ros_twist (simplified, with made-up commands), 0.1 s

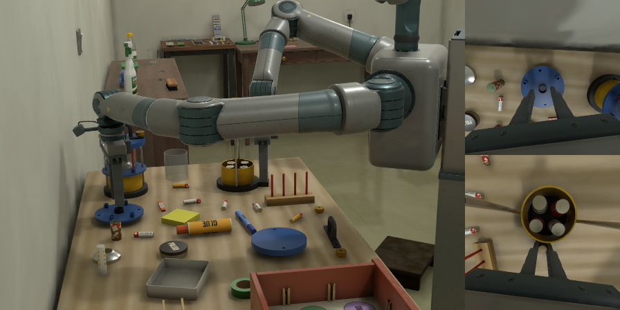R 461 -11 28, 0 0 -100, 30 -95 0, 21. L 739 366 63, 0 -1 -100, 67 -75 0, 42. Base. Camera -194 1785 688, 37 -88 -30, -92 -38 -3

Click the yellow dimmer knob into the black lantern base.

right_twist: {linear: {x: -0.009, y: -0.009, z: 0.002}, angular: {x: 0.00, y: 0.00, z: 0.00}}
right_gripper: {position: 0.032}
left_twist: {linear: {x: -0.006, y: -0.005, z: -0.079}, angular: {x: 0.00, y: 0.00, z: 0.00}}
left_gripper: {position: 0.042}
cmd_vel: {linear: {x: 0.000, y: 0.000}, angular: {z: 0.00}}
